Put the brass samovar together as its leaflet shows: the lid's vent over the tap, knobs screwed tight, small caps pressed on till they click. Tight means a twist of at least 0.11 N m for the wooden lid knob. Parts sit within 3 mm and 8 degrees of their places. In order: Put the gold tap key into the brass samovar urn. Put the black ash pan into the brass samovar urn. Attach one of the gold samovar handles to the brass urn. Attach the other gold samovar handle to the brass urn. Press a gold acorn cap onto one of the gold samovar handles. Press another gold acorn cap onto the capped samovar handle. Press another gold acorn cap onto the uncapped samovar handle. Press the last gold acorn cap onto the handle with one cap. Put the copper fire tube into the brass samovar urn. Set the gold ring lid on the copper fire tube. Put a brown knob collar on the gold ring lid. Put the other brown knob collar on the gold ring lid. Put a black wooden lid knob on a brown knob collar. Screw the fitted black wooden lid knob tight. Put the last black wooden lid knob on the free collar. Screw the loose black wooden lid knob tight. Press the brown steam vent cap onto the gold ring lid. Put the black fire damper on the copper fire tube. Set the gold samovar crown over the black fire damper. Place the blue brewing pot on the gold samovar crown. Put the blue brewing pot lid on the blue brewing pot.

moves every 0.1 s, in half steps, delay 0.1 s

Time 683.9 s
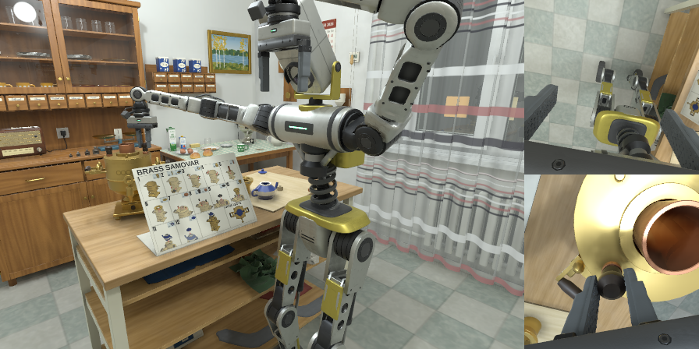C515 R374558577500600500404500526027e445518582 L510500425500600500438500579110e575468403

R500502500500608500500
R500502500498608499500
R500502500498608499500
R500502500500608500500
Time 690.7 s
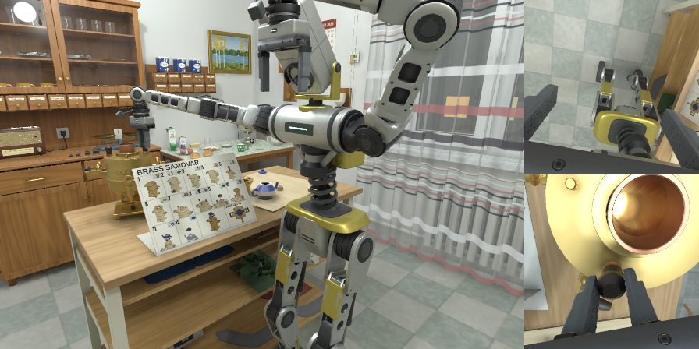C515 R374558577500600500425500566027e444518582 L510500425500600500438500579110e575468404

R499502502500610500500
R499502502500610500500
R497502503500608500500
R497502503500608500500
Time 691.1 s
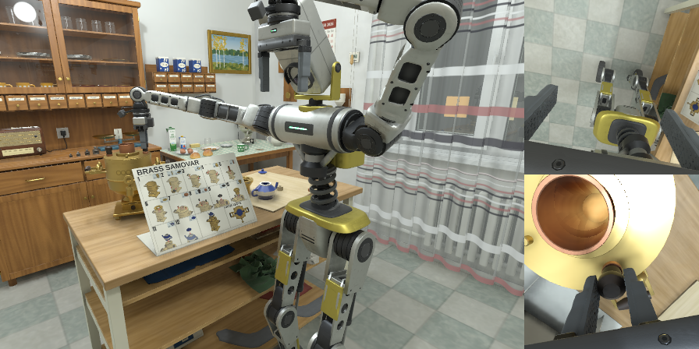C515 R374558578500600500495500600027e444518582 L510500425500600500438500579110e575468404

R497502501500608500500
R499502502500608500500
R499502502500608500500e504494502
R499502502500610500500
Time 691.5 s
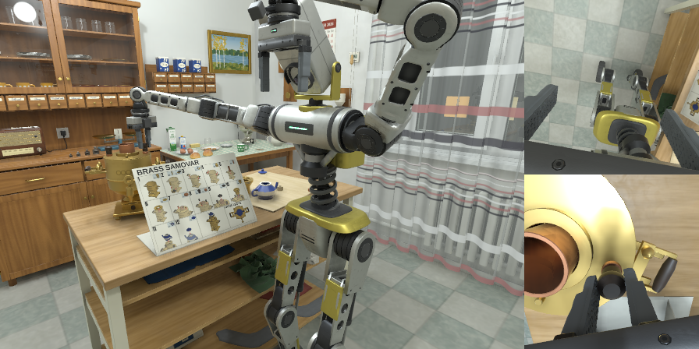C515 R374558578500600500567500574027e444518581 L510500425500600500438500579110e575468404

R499502502500610500500
R497502501500608500500
R497502501500608500500
R499502502500608500500
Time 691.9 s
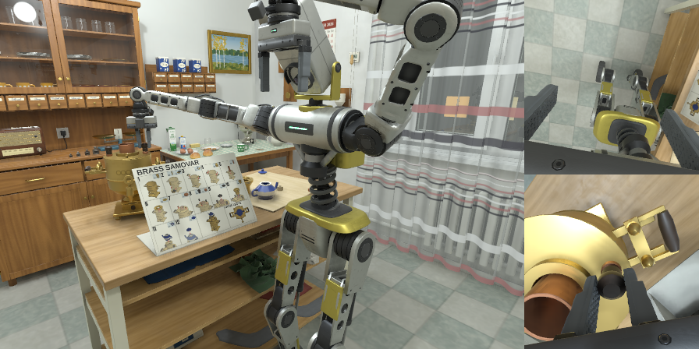C515 R374558578500600500600500504027e444518581 L510500424500600500438500579110e575468404

R499502502500608500500
R499502502500602500500
R499502502500564500500
R499502502500524500500
